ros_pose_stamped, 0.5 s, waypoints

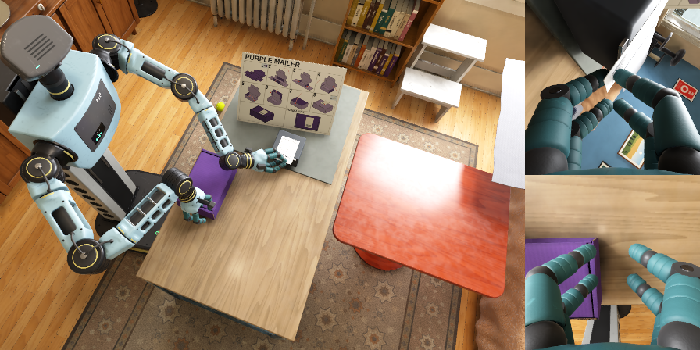R 472 -168 940, 24 -4 -97, -17 -98 0, 31, tips 18 -24 131, 19 24 131, -19 24 131, -19 -24 131. L 707 129 879, 84 40 -36, 9 55 83, 1, tips 19 8 131, 19 -9 131, -19 -6 131, -19 9 131. Base. Camera 702 -524 2094, -4 43 -90, 98 20 5
right_pose: {position: {x: 0.4718, y: -0.1678, z: 0.9400}, orientation: {x: 0.989, y: -0.086, z: 0.122, w: 0.012}}
right_gripper: {position: 0.0315}
right_thumb: {thumb_x: 0.0184, thumb_y: -0.0237, thumb_z: 0.1312}
right_index: {index_x: 0.0186, index_y: 0.0240, index_z: 0.1311}
right_middle: {middle_x: -0.0186, middle_y: 0.0240, middle_z: 0.1312}
right_ring: {ring_x: -0.0186, ring_y: -0.0241, ring_z: 0.1310}
left_pose: {position: {x: 0.7072, y: 0.1290, z: 0.8786}, orientation: {x: 0.261, y: 0.782, z: 0.394, w: 0.406}}
left_gripper: {position: 0.0015}
left_thumb: {thumb_x: 0.0186, thumb_y: 0.0084, thumb_z: 0.1313}
left_index: {index_x: 0.0186, index_y: -0.0092, index_z: 0.1312}
left_middle: {middle_x: -0.0186, middle_y: -0.0065, middle_z: 0.1310}
left_ring: {ring_x: -0.0186, ring_y: 0.0085, ring_z: 0.1309}
base: {forward: 0.0000, left: 0.0000, turn_left: 0.000}

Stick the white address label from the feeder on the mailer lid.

right_pose: {position: {x: 0.4718, y: -0.1682, z: 0.9394}, orientation: {x: 0.989, y: -0.086, z: 0.122, w: 0.012}}
right_gripper: {position: 0.0324}
right_thumb: {thumb_x: 0.0184, thumb_y: -0.0245, thumb_z: 0.1317}
right_index: {index_x: 0.0186, index_y: 0.0244, index_z: 0.1312}
right_middle: {middle_x: -0.0186, middle_y: 0.0237, middle_z: 0.1313}
right_ring: {ring_x: -0.0186, ring_y: -0.0244, ring_z: 0.1315}
left_pose: {position: {x: 0.7073, y: 0.1290, z: 0.8789}, orientation: {x: 0.260, y: 0.782, z: 0.395, w: 0.406}}
left_gripper: {position: 0.0000}
left_thumb: {thumb_x: 0.0185, thumb_y: -0.0183, thumb_z: 0.1134}
left_index: {index_x: 0.0186, index_y: 0.0290, index_z: 0.1020}
left_middle: {middle_x: -0.0186, middle_y: 0.0311, middle_z: 0.1010}
left_ring: {ring_x: -0.0186, ring_y: -0.0288, ring_z: 0.1019}
base: {forward: -0.0001, left: 0.0000, turn_left: 0.000}
